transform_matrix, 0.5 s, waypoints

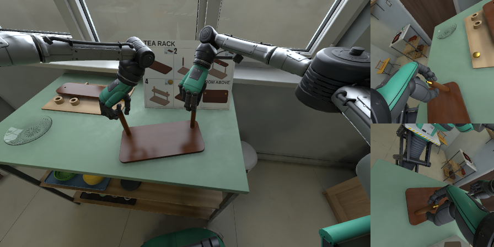R 527 -140 134, 1 0 -100, -74 67 0, 20, tips 15 29 124, 24 64 125, 6 64 125, -10 41 66, -21 39 60. L 532 124 135, 0 0 -100, 23 -97 0, 20, tips 15 -29 124, 23 -63 126, 6 -64 125, -10 -40 66, -21 -39 59. Base. Head -11 41. Camera 137 -17 493, 65 -15 -75, -20 -98 3
right matrix: -0.674 -0.738 0.007 0.527 -0.738 0.674 0.002 -0.140 -0.006 -0.004 -1.000 0.134; gripper: 0.020; thumb: 0.015 0.029 0.124; index: 0.024 0.064 0.125; middle: 0.006 0.064 0.125; ring: -0.010 0.041 0.066; little: -0.021 0.039 0.060
left matrix: 0.974 0.226 0.001 0.532 0.226 -0.974 0.001 0.124 0.001 -0.001 -1.000 0.135; gripper: 0.020; thumb: 0.015 -0.029 0.124; index: 0.023 -0.063 0.126; middle: 0.006 -0.064 0.125; ring: -0.010 -0.040 0.066; little: -0.021 -0.039 0.059
base: 0.000 0.000 0.000
head: -0.200 0.720

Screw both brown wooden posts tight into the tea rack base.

right matrix: -0.675 -0.738 0.007 0.527 -0.738 0.675 0.000 -0.140 -0.005 -0.005 -1.000 0.134; gripper: 0.013; thumb: 0.015 0.033 0.124; index: 0.023 0.058 0.125; middle: 0.006 0.059 0.125; ring: -0.010 0.040 0.065; little: -0.021 0.039 0.059
left matrix: 0.974 0.225 0.000 0.530 0.225 -0.974 0.001 0.123 0.000 -0.001 -1.000 0.135; gripper: 0.010; thumb: 0.015 -0.033 0.125; index: 0.024 -0.058 0.125; middle: 0.006 -0.056 0.125; little: -0.022 -0.040 0.059
